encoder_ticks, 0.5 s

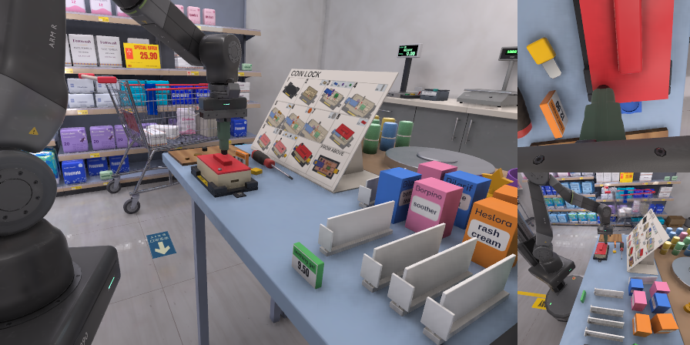R joints -51 27 90 0 63 -58, 394 314 75, 1 1 -100, -94 -33 -2, 0. Torso joints 378. Base. Camera 370 -440 266, 14 93 -33, 99 -14 3
1462,2357,3066,2044,2759,1391,0,378,0,0,2048

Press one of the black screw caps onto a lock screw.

1467,2373,3068,2048,2750,1385,0,377,0,0,2048
